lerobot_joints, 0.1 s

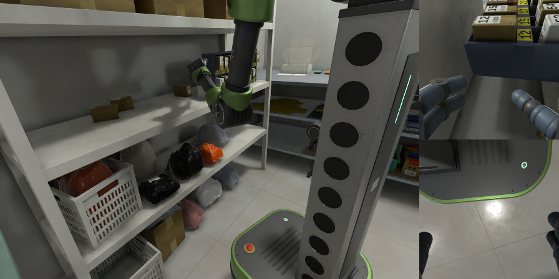R joints -5 -45 100 3 -95 4, 32 -219 525, 0 0 -100, 100 0 0, 126, tips 0 -75 146, 12 74 147, -12 74 147. L joints -14 11 103 27 -58 -33, 678 -45 993, 71 -67 21, 20 -9 -98, 51, tips 0 34 145, 12 -33 146, -12 -34 147. Torso joints 527. Base. Camera -303 637 1114, 74 -52 -41, -60 -80 -6
{"right_j1.pos": -4.8, "right_j2.pos": -44.6, "right_j3.pos": 99.6, "right_j4.pos": 3.1, "right_j5.pos": -94.9, "right_j6.pos": 4.0, "right_grip.pos": 100, "right_thumb_x.pos": 0.0, "right_thumb_y.pos": -74.9, "right_thumb_z.pos": 145.6, "right_index_x.pos": 11.5, "right_index_y.pos": 73.6, "right_index_z.pos": 146.7, "right_middle_x.pos": -11.5, "right_middle_y.pos": 73.6, "right_middle_z.pos": 146.7, "left_j1.pos": -14.4, "left_j2.pos": 11.4, "left_j3.pos": 103.0, "left_j4.pos": 27.1, "left_j5.pos": -57.9, "left_j6.pos": -32.9, "left_grip.pos": 40, "left_thumb_x.pos": 0.0, "left_thumb_y.pos": 34.5, "left_thumb_z.pos": 145.2, "left_index_x.pos": 11.5, "left_index_y.pos": -33.4, "left_index_z.pos": 146.2, "left_middle_x.pos": -11.5, "left_middle_y.pos": -33.6, "left_middle_z.pos": 146.5, "t1.pos": 526.7, "forward.pos": 0.0, "left.pos": 0.0, "turn_left.pos": 0.0}

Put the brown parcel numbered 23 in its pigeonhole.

{"right_j1.pos": -5.0, "right_j2.pos": -44.6, "right_j3.pos": 99.6, "right_j4.pos": 3.2, "right_j5.pos": -94.9, "right_j6.pos": 4.1, "right_grip.pos": 100, "right_thumb_x.pos": 0.0, "right_thumb_y.pos": -74.8, "right_thumb_z.pos": 145.6, "right_index_x.pos": 11.5, "right_index_y.pos": 73.6, "right_index_z.pos": 146.8, "right_middle_x.pos": -11.5, "right_middle_y.pos": 73.6, "right_middle_z.pos": 146.8, "left_j1.pos": -14.4, "left_j2.pos": 11.4, "left_j3.pos": 103.0, "left_j4.pos": 27.1, "left_j5.pos": -57.9, "left_j6.pos": -32.9, "left_grip.pos": 41, "left_thumb_x.pos": 0.0, "left_thumb_y.pos": 34.3, "left_thumb_z.pos": 145.3, "left_index_x.pos": 11.5, "left_index_y.pos": -33.7, "left_index_z.pos": 146.3, "left_middle_x.pos": -11.5, "left_middle_y.pos": -34.8, "left_middle_z.pos": 146.7, "t1.pos": 526.8, "forward.pos": 17.3, "left.pos": 57.9, "turn_left.pos": 0.0}
